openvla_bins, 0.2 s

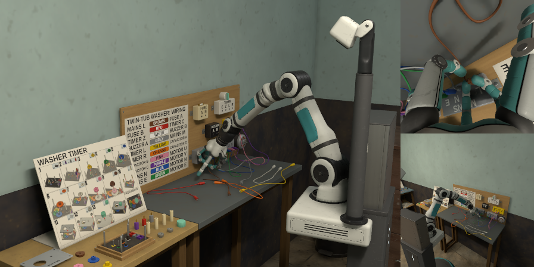R 27 144 2358, -46 70 55, -67 -67 30, 16, tips 0 -17 132, 113 -36 129, 11 11 131, -11 11 131, -113 -37 129. Base. Camera 721, 0 -97 -22

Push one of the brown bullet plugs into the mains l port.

126 128 129 128 124 139 30 128 128 128 128 128 128 127 129 128 128 129 128 128 128 128 128 128 128
